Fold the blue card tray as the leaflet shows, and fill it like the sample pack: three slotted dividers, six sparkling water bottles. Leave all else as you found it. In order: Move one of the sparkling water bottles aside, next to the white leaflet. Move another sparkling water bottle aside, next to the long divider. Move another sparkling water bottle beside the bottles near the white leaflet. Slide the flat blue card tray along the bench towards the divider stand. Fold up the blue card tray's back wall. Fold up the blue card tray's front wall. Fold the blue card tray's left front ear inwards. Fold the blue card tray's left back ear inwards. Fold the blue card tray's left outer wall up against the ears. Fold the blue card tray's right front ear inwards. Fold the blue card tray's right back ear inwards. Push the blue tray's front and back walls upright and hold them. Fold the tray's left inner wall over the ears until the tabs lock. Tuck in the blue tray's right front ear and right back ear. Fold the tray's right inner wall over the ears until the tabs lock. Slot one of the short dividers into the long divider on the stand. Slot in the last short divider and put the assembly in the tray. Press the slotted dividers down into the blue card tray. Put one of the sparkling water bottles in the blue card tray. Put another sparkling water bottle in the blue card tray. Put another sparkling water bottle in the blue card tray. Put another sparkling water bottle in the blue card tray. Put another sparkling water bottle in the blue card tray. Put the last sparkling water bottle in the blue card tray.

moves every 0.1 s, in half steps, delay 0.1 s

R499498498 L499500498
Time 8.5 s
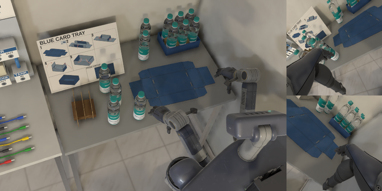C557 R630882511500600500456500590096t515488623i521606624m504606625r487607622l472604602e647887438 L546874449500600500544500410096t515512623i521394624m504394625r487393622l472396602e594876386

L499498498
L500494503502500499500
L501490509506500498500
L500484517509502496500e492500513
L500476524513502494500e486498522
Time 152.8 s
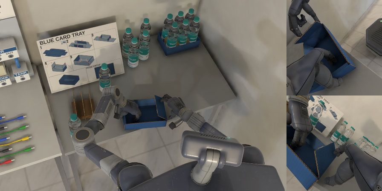C557 R555894479477592532456461581080t515500624i521596625m506594625r490540563l479540558e644879403 L506908472488599499401488494052t515488624i523423625m506420625r490460566l479461559e459839405

R482506495496468483500t500505500m500495500 Li501494501m500498501
R488508496493468483500t500509500i502491500m500492500 Li501493501
R493508497491466484500t500512500i501488500m500489500 Lt500497500
R493508497491466487500t500505500i501487500m500494500e520426552 Li501493500m500498500
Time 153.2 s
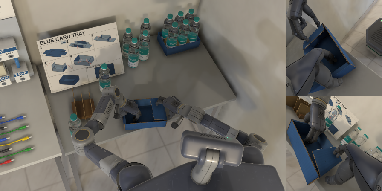C557 R552895478483595524433471568068t515506624i524591625m506588625r490540566l479539559e649868415 L506908472488599499401488494052t515488624i523422626m506420625r490460566l479461559e459839405

R496508498491466491500t500504500i500495500m500495500
R500506497493466497500t500503500i500496500m500495500 Lt499497500i501493500
R500504497494466499500i500499500m500498500 Li501493501
R500504497494466499500t500508500i499496500m500495500r500500497l500500498 Li501492501m500498501
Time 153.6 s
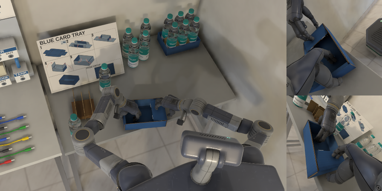C557 R551897477483597515416478549054t515513624i524581625m506583625r490540566l479539559e653853424 L506908472488599499401488494052t515487625i523421625m506419625r490460566l479461559e459839405

R500506497494464499500t500509499i499495499m501495499l501500497
R500506497496464498500t500505500i500496500r500500497 Li501492500
R499504496495464496500t500506499i500495500m500494499r500500497l501501497e480502514 Lm500499501
R499504496495464496500t500496501i501500501m500498501r500500502l500500502 Li501491500
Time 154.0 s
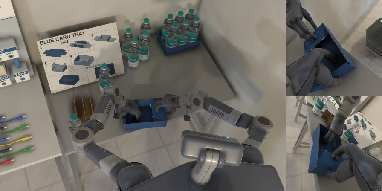C557 R551897477481598508405480525042t515520624i523576625m506579624r491540562l479539557e652849427 L506908472488599499401488494052t515487625i523421625m506419625r490460566l479461559e459839405

R499504498497466495500m500498501r499501504l500500502
R499504498497466492500i500502500
R499504498497470492500m500499501r500500502l500500502
R500504497498476494500 Lt499498499i501492500
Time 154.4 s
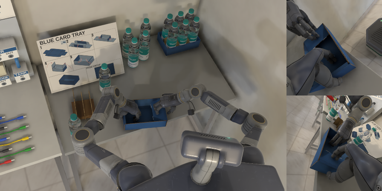C557 R551898476485599501401485500044t515517625i524576625m506577625r490541565l479539558e646849431 L506908472488599500401488494053t515487625i524419625m506419625r490460566l479461559e459839405

R500504497499486498500m501500501
R502504499499494498500 Lm500499501
R502502499e496492505 Li501494501
Li501495501
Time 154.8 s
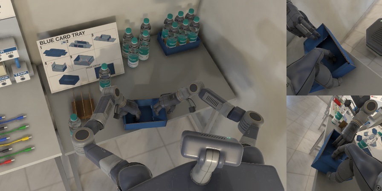C557 R551898476486599498401486491045t515517625i524576625m507577626r490540566l479539560e642848433 L506908472488599500401488494054t515487624i524417625m507420625r490460566l479461559e459839405

Lt499497500i501497500
R500504500i500501500 Li501497500m499499500
R491504504500498500500 Li501498500
R481504508500496500500
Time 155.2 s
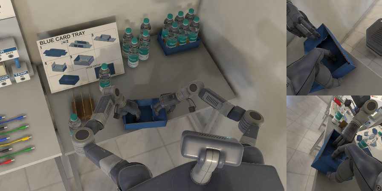C557 R550898476486599498401486490045t515517625i524577625m507577626r490540566l479539560e642847434 L506908472488599499401488494054t515487624i524417625m506420625r490460566l479461559e459839405

R483508507501496487500 Li501499500
R490510502502500472500m499501500
R492512499505500465500 Lt499496501i501500501
R493514497505500465500t500501499m499499500e455454530 Lm500498500
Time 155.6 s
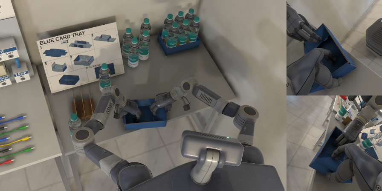C557 R548900478500600499401499489046t515516625i524577625m507577625r490540566l479539560e636844438 L506908472488599499401488494054t515488624i524417625m506420625r490460566l479461559e459839405

R494520499503500463500t500508499i500497500m500496499r500500499l500500499 Li501501501
R497522500505500465500t501518497i499493499m500492498r500500497l500500498 Li500500501m501501500
R502518499504500478500t500513498i500495499m500495499l500500497 Lt500491499i499504500m500505499r500500498l500500499
R507516500500500490500t500513498i500496500m500495500r500500497 Lt501484497i499507499m500509498r500500497l500500497
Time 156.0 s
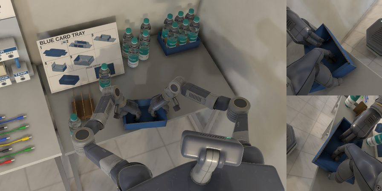C557 R548903478525597503404526489039t515518624i523573625m506573624r490540564l479539558e626835443 L506908472488599499401488494054t515488625i524418626m506419625r490460566l479461559e459839405

R509512499500500500500t501513498i500497500m500495499l500501498 Lt502476495i499512498m500511497
R512508499500500507500t501513498i500496500m500494499r500501498 Lt502481497i499510499m500506499r500500497l501500497
R512504499498500511500t501513498i500495499m500493499l500501499 Lt501488499i500505500m500499501r500500497
R509502499498500514500t501513498i500494499m500492499r499501498l501500499 Lt501494500i500499501m500495502r500500497l501499498
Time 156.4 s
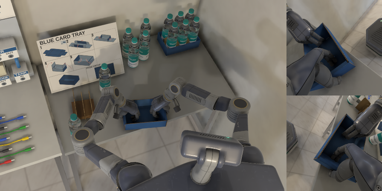C557 R550905478525597503404525489028t516526623i523569625m506569624r490541562l478540556e626836443 L506909472488599499401488494040t515482624i523424624m506429623r490460563l479461556e459839405

R507500500498500518500t501514497i499494499m500492499 Lt500497500i500497501m500495501r500500497l500500498
R506498498498500521500t501515496i499493499m499492498 Lt500499500i500495501m500496501l500500498
R506498498498500521500t501516496i499492499m499490497l500500499 Lt500499500r499499498l500499499
R506498498498500521500t501516495i499492498m499489496e526522484 Lt501500500i501493501m500497501r499498500l500499500
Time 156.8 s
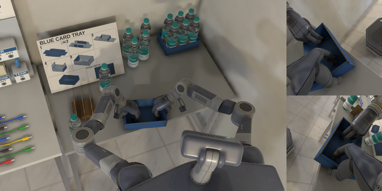C557 R551905478513599501401513489021t515530623i523566625m506566625r490541560l479540555e632840440 L506908472487599499401487494044t515484624i523426625m506424625r491460559l479460553e459839405

R507498500499500523500t502518495i499491498m500489496r500501499 Lr499499501l500500502
R504498499497500524500t502519494i499490497m500489496 Lt500501500r500500502
R504498499498500521500t502519494m500488496l500501499 Lt500496500i501497501m500501501r500500503l500501502
R504498499498500518500t502521493i499489497r500500499 Lt500496500l500501502
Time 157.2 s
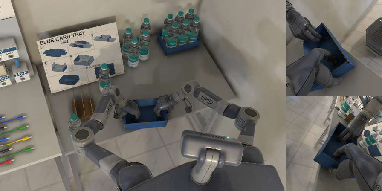C557 R552905478496600499401496488017t515532623i523564625m506564624r490542559l478540554e638845436 L506909472487599499401487494045t515486624i523426625m506424625r490459561l479460555e459839405

R504496499499500516500t502522492i499488496m499487494 Lr500500502
R503494498498500511500t502523492i499487496m499486494r500500499l501500499 Ll501500502
R502494499499500508500t503524491i499486495m499485493 Lm500499500r500500501
R503492500500502510500 Lr500500501
